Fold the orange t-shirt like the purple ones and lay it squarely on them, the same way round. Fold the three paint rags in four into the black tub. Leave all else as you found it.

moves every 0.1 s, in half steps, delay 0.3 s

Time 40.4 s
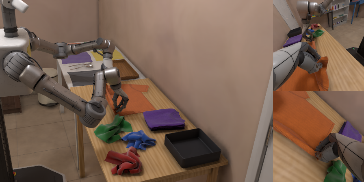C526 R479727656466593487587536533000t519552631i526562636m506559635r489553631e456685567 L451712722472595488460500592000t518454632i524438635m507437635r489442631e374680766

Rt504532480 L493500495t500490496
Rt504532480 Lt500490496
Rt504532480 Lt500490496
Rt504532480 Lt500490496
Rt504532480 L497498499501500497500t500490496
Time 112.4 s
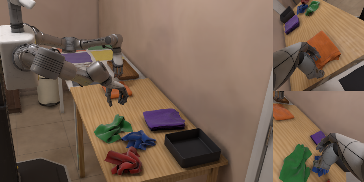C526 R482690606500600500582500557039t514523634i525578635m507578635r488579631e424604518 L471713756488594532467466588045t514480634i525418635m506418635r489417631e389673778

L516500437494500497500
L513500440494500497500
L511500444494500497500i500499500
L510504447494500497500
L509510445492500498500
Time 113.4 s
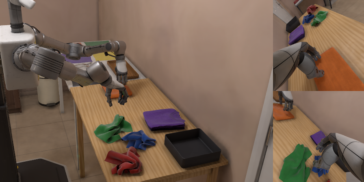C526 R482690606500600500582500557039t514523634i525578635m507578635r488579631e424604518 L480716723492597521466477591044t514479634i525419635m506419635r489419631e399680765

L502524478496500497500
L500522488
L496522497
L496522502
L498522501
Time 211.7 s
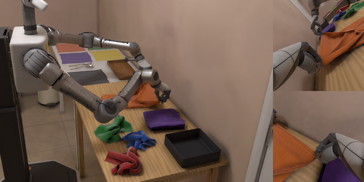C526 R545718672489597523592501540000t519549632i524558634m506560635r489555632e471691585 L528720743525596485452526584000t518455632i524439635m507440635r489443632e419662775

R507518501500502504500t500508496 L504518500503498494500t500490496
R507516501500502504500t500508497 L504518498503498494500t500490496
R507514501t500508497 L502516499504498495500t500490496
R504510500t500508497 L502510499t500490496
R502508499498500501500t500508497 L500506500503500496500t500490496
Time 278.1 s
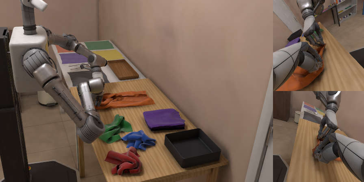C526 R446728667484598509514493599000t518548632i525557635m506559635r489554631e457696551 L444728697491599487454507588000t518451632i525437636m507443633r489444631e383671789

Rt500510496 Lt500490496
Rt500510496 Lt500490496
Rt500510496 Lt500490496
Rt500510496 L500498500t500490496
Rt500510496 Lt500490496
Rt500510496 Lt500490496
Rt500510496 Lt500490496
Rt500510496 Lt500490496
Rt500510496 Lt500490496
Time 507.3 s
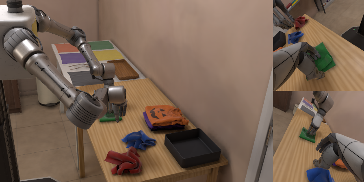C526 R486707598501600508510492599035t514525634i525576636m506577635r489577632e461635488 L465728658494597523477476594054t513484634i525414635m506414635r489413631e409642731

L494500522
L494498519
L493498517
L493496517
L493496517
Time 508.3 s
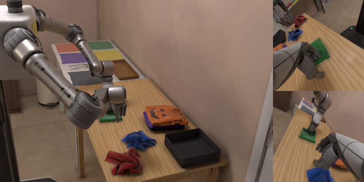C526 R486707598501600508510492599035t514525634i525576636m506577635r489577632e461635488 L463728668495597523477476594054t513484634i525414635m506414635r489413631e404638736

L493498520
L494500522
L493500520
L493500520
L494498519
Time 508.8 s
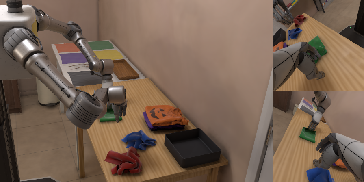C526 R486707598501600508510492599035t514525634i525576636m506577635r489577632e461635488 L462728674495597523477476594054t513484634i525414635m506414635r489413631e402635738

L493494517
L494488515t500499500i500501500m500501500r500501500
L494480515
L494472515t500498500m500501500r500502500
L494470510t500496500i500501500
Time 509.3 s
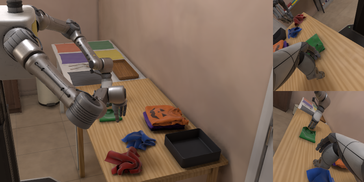C526 R486707598501600508510492599035t514525634i525576636m506577635r489577632e461635488 L460728679495597523477476594054t513484634i525414635m506414635r489413631e399633741

L496470509t501492499i499504500m500502500
L498474505t500498500i500501500m500501500r500501500
L499480503t500502500m500501500
Lt499504500
L498496501
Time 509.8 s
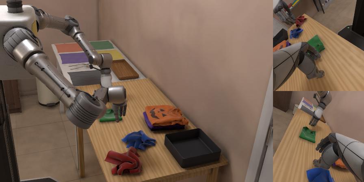C526 R486707598501600508510492599035t514525634i525576636m506577635r489577632e461635488 L459722683495597523477476594048t514480634i525416635m506415635r489415631e397628744

hold
hold
R490502515504496500500t500499500i500501500r500501500 L496494505499496498500
R479506532507492501500t500498500i500502500m500501500 L495490512497494499500t500499500i500501500m500501500r500501500
R470508546509490500500 L493486517496492497500t500496500i500502500
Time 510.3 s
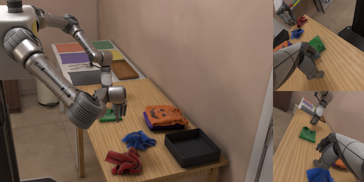C526 R486707598501600508510492599035t514525634i525576636m506577635r489577632e461635488 L459719683495597523477476594050t513482634i525416635m506416635r489416631e397626744

R468510554512488500500m500502500r500501500 L494482522496488497500t500499500i500501500r500501500
R463512561513484500500i500501500 L491478525494486497500t500497500i500502500m500501500r500501500
R460514565513484500500t500498501i500502500m500502500r500502500 L490476528494484497500t500492499i500505500m500503500r500502500
R459516570514484501500 L489476531494484497500t500501500i499500500m500500501
R458518573514484501500t500498500m500501500r500502500 L492472532493484495500t500495500i500503500m500502500r500502500
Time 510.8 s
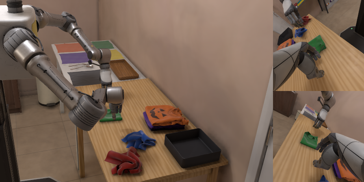C526 R479709610499599516502484599038t514524634i525578636m506578635r489578632e462640493 L458716687495598520469479593046t514480634i525417635m506417635r489417631e392623747

R460518572513486500500m500501500 L491472534493482495500t500502501i500500501
R460518569512486500500 L489472534492480498500i500501500r500502500
R463520566512488500500t500499500i500501500m500501500 L489470534491480496500t500502500m500502500
R470520562509490500500 L489472534493482495500t500499500i500502500
R473520556507492501500 L489472534494482497500t500499500i500501500m500502500r500501500
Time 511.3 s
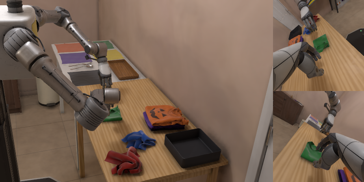C526 R468714630496596528487472595043t514521634i525580636m507580636r489581632e465649507 L456709696496599512454487588040t514476634i525421636m506420635r489419631e382616751

R478518548504496500500 L489474531494482497500t500499500i500501500r500502500
R483520539 L490474528494484497500t500499500i500501500m500501500
R488522532502500499500 L491476525494486497500i500501500m500501500
R490524528 L494480522495488496500t500496499i500503499r500501500
R492524527 L493482517496490497500t500499500i500501500m500501500
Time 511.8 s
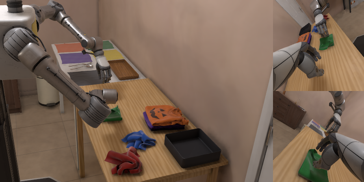C526 R461720646493594533480466592044t514521634i525581636m507581636r489581632e466656522 L454702705498600505439495579038t514476634i525422636m506422635r489422631e371608754

R493518524 L495486512497492499500
R493512524 L496490509497494499500
R495508523 L497494504
R495502523
R495500523
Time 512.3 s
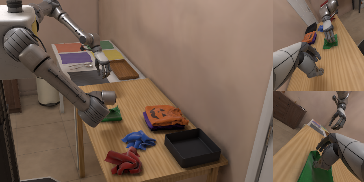C526 R459726654493594533480466592044t514521634i525581636m507581636r489581632e463661531 L452697711500600500431500573035t514475634i525424636m506423635r489423631e366602755

R495498523
R495498521
R495500521
R498500517
R500500516
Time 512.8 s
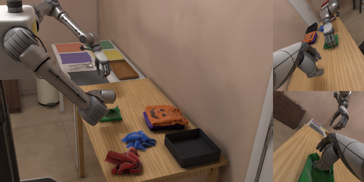C526 R458728661493594533480466592044t514521634i525581636m507581636r489581632e462663538 L452697711500600500431500572035t514475634i525424636m506424635r489423631e365601755

R504500516
R506498515
R508498514
R510498515
R512498514
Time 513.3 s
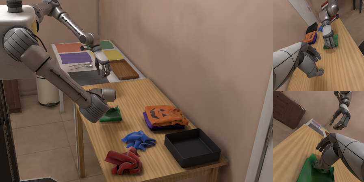C526 R459728667493594533480466592044t514521634i525581636m507581636r489581632e462664543 L452697711500600500431500572035t514475634i525424636m506424635r489423631e365601755

R513500511
R515500510
R516498509
R519498510
R521498509
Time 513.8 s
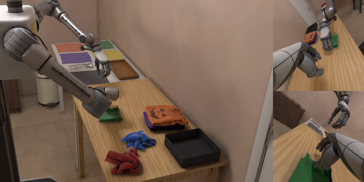C526 R462729671493594533480466592044t514521634i525581636m507581636r489581632e464661549 L452697711500600500431500572035t514475634i525424636m506424635r489423631e365601755

R520498507
R518498508
R517498507
R519496506
R519498506
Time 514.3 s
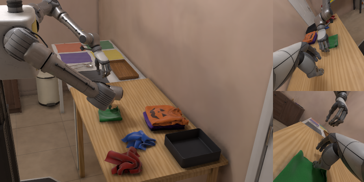C526 R468729674493594534480466592044t514521634i525581636m507581636r489581632e469655554 L452697711500600500431500572035t514475634i525424636m506424635r489423631e365601755

R514496508e514468534
R510494515e502486529
R504494520e495496528
R502494520
R500492516
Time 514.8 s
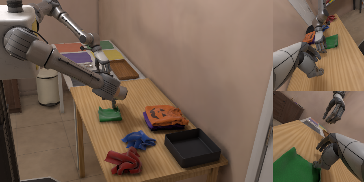C526 R473729677493594534480466592044t514521634i525581636m507581636r489581632e473647561 L452697711500600500431500572035t514475634i525424636m506424635r489423631e365601755

hold
R497496499
hold
hold
hold
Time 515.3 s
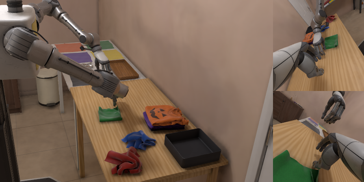C526 R474728681493594533480466592044t514521634i525581636m507581636r489581632e472646566 L452697711500600500431500572035t514475634i525424636m506424635r489423631e365601755

hold
L498498496
R495494496
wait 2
L498498496
hold
R496494497
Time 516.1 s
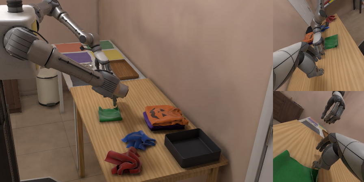C526 R474728681493594534480466592044t514521634i525581636m507581636r489581632e473646566 L452697711500600500431500572035t514475634i525424636m506424635r489423631e365601755

R495488496e500504496
R494480494e500506488
R492474493e500504484
R491470491e502502483
R493470490
R493472492
R493478495
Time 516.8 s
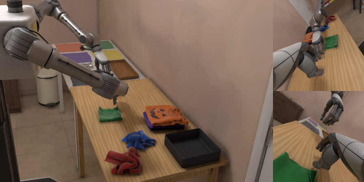C526 R474725681493594533480466592044t514521634i525581636m507581636r489581632e473647563 L452697711500600500431500572035t514475634i525424636m506424635r489423631e365601755

R494486494
hold
hold
hold
R497498481497500499500
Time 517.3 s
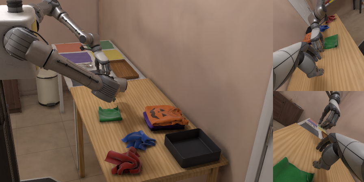C526 R473719679493594533480466592044t514521634i525581636m507581636r489581632e473647559 L452697711500600500431500572035t514475634i525424636m506424635r489423631e365601755

R498500462495498498500t500501500i500499500m500499500
R497502449493498499500
R499502439490498499500m500499500r500499500
R498504433489498497500t500501500i500499500m500499500
R498506430489498497500t500502500i500498500m500499500r500498500
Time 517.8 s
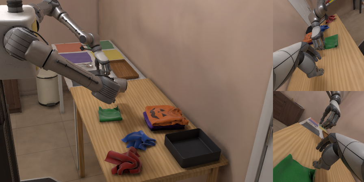C526 R473719674494595531479469593043t514521634i525580636m507580636r489581632e474648555 L452697711500600500431500572035t514475634i525424636m506424635r489423631e365601755

R497510428487498498500t500504499i500497499m500498499
R499510428487498498500t500501500i500499500m500499500
R498510430488498500500t500502500i500498500m500499500
R499510435490498499500t500506499i500496500m500498500r500499500
R499512444490498499500t500501500i500499500m500499500
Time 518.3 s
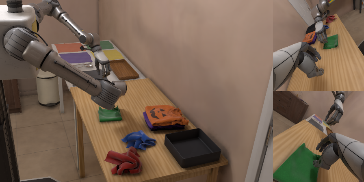C526 R473721656496598521478479595038t514524634i525577635m506578635r489579632e475646541 L452697711500600500431500572035t514475634i525424636m506424635r489423631e365601755

R499512453490498499500t500498500i500502500
R500512466
R497512477497500499500i500501500
R498514488
R497516495
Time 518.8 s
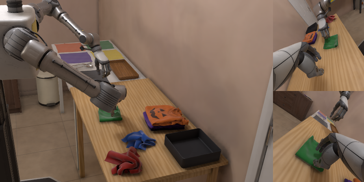C526 R474725640497599512476488596036t514525634i525577635m506577635r489578632e476643531 L452697711500600500431500572035t514475634i525424636m506424635r489423631e365601755

R497516499
R499516498
R499516498
R497516499
R499514498
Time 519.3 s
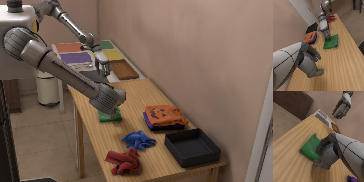C526 R473729638497599511476489596037t514524634i525577635m506577635r489578632e475645530 L452697711500600500431500572035t514475634i525424636m506424635r489423631e365601755

R498512496
R498506496
hold
Rt500500501
hold
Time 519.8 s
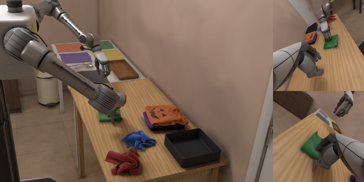C526 R474733638498599511476489596037t514524634i525577635m506577635r489578632e474647531 L452697711500600500431500572035t514475634i525424636m506424635r489423631e365601755

hold
hold
hold
Rt500499500
hold
hold
hold
hold
Rt500499501
hold
hold
Rt500498500
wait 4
Rt500501500i500499500m500499500r500498500
R497504499t500502500r500496500
Rt501509498i500496499m500498499r500494500
R497504499503500501500t501513497i500494499m500497499
Rt501518496i499491498m500495499
R497500499505500502500t501515496i499492498m500495499r500499500
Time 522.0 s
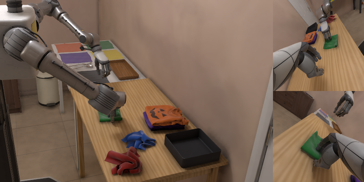C526 R473733638498599511476489596036t514524634i525576635m506576635r489575632e474647531 L452697711500600500431500572035t514475634i525424636m506424635r489423631e365601755

Rt500510497i499493498m500495499r500498500
R496498497503500501500t499506498i500495499m500496499r500497500
R497498499504500500500t499505499m500497500r500496500
R497498499504500500500t499504499i500496500m500497500
R499498498505500502500t499504499r500497500
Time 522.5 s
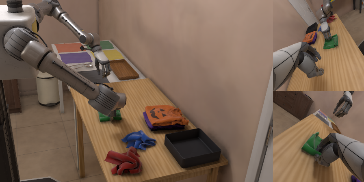C526 R473734639497599513476486596007t518544629i524565633m506569633r489570632e474647531 L452697711500600500431500572035t514475634i525424636m506424635r489423631e365601755

R499500498505500502500t499505499i500495499m500497500r500497500
R499500498505500502500t499506499m500497500
R497498499505500502500t499506499i499495499m500496500r500498500 L498498496
Rt499507498i499494499m500496499r500498500
Rt500508497i499493498m500496499r500497500
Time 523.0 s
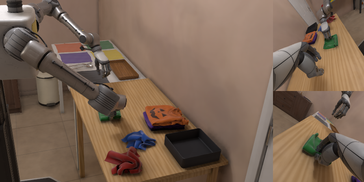C526 R473734639496598518476482595002t518546630i524563633m506566634r489565632e474647530 L452697711500600500431500572035t514475634i525424636m506424635r489423631e365601755

Rt500509497m500496499r500497500
Rt500509497i499493498
Rt500509497i499492498m500496499
Rt500509496m500495498r500498500
Rt500510496
Rt500511496i499492497
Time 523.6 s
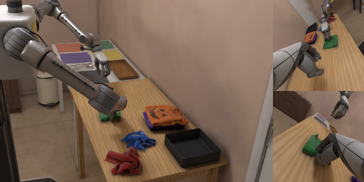C526 R473734639495598520476480595001t518546631i524562634m507564635r489561632e474646530 L452697711500600500431500572035t514475634i525424636m506424635r489423631e365601755

Rt500511496
Rt500511496m499495498
Rt500511496i499491497r500499499
Rt500511496
Rt500511496
Rt500511496r500499500
Rt500511495m500494498
Rt500511495
R496494497t500511496
R496490497t500512496
R499486498t500512496
R499484498t501512495i499490497r500499500
R497480499t501512495
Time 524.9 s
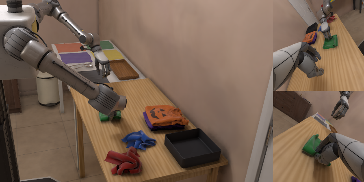C526 R473733639495598520476480595000t518546632i524562635m506563635r489559631e474646530 L452697711500600500431500572035t514475634i525424636m506424635r489423631e365601755

R497476499t501512495m500494498
R496470497t501513495r500499500
R498466496t501513495
R499462498t501513495i499489496r500498500
R497462499t501513495m500494497
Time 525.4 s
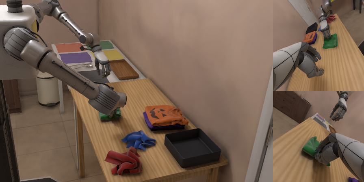C526 R473729640495598520476480595000t518546632i524562635m506563635r489559632e475645528 L452697711500600500431500572035t514475634i525424636m506424635r489423631e365601755

R496468497t501513495
R496478497t501514495
R499490498t501514494
Rt501514494
Rt501514494m500493497
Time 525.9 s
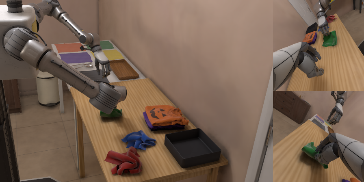C526 R473720639495598520476480595000t518546632i524562635m506562635r489557632e476642525 L452697711500600500431500572035t514475634i525424636m506424635r489423631e365601755

Rt501514494
R496498497t501514495
Rt501514495
Rt501514494
R499488498t501514494
R501478497t501514494
R502470495t501514494
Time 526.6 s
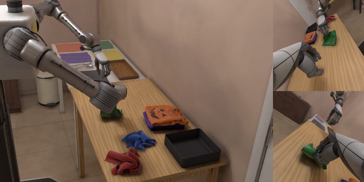C526 R473719639495598520476480595000t518546633i524562635m507563635r489557632e476641525 L452697711500600500431500572035t514475634i525424636m506424635r489423631e365601755

R501464493497502499500t501514494
R502458492t501514494
R505454493497504499500t501514494
R506452490497504499500t501514494
R505450488497504499500t501514494
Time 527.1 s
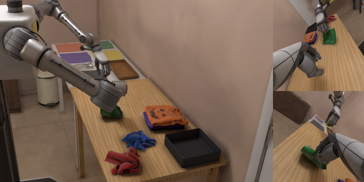C526 R474713639495598519477481595000t518546632i524562635m507563635r489557632e477638524 L452697711500600500431500572035t514475634i525424636m506424635r489423631e365601755

R508450489497504499500t501514494
R509452488497504499500t501514494
R508454486497506499500t501514494
R510458485497506499500t501514494
R510464485498506501500t501514494
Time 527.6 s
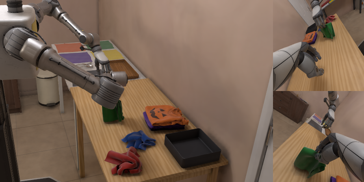C526 R476700637497599516480483597000t518546632i524562635m507563635r489557632e479632520 L452697711500600500431500572035t514475634i525424636m506424635r489423631e365601755

R510468485498506501500t501514494
R514472479497508499500t501514494
R516476475497510499500t501514494
R521478468498512501500t501514494
R525478462498516501500t501514494
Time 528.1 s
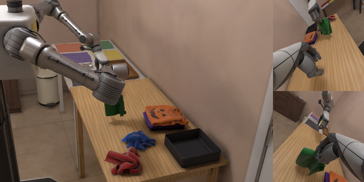C526 R479690633498599514486486598000t518546632i525561635m507562635r489557632e480626515 L452697711500600500431500572035t514475634i525424636m506424635r489423631e365601755

R528478455497520499500t501514494
R532480451497522499500t501514494e487484459
R537480446498522501500t501514494
R538482445498524501500t501514494
R542484443497526499500t501514494
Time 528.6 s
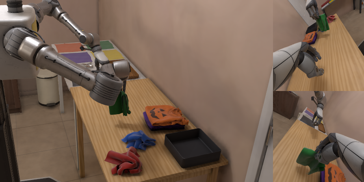C526 R486684624500599512500488599000t518545632i525561635m507562635r489557632e478623507 L452697711500600500431500572035t514475634i525424636m506424635r489423631e365601755

R545484441497528499500t501514494
R547486440500528500500t501514494
R546488443500528500500t501514494
R548488446497526499500t501514494
R547492449497526499500t501514494
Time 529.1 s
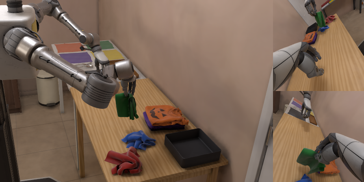C526 R498679609502599510523490597000t518545632i525561635m507562635r489557632e472619495 L452697711500600500431500572035t514475634i525424636m506424635r489423631e365601755

R550494454497524499500t501514494
R549496460498522501500t501514494
R553496464498522501500t501514494
R561498467500522500500t501514494
R571500471499524498500t501514494
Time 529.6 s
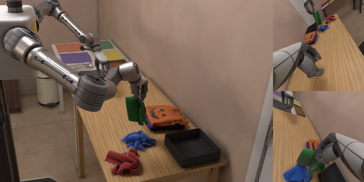C526 R511677596504600508546491588000t518545632i525561635m507562635r489557632e468617487 L452697711500600500431500572035t514475634i525424636m506424635r489423631e365601755

R580502470497524499500t501514494
R587500471498524501500t501514494e518500524
R592500473500526500500t501514494e523496530
R598502474499526498500t501514494
R600502475497526499500t501514494
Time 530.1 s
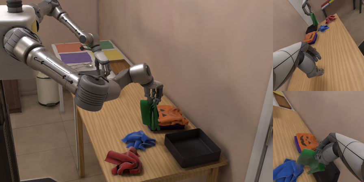C526 R530677587504600506564493577000t518545632i525561635m507562635r489557632e468617488 L452697711500600500431500572035t514475634i525424636m506424635r489423631e365601755

R599502478499526498500t501514494
R599502480499526498500t501514494
R595504482499524498500t501514494
R590502485499522498500t501514494
R581504486498520496500t501514494
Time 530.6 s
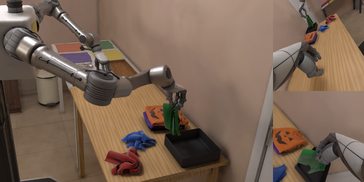C526 R557678580504600504580494559000t518545632i525561635m507562635r489557632e475617497 L452697711500600500431500572035t514475634i525424636m506424635r489423631e365601755

R575502487498518496500t501514494
R562504489498514496500t501514494
R551504493499512498500t501514494
R536506494499510498500t501514494
R520504496t501514494
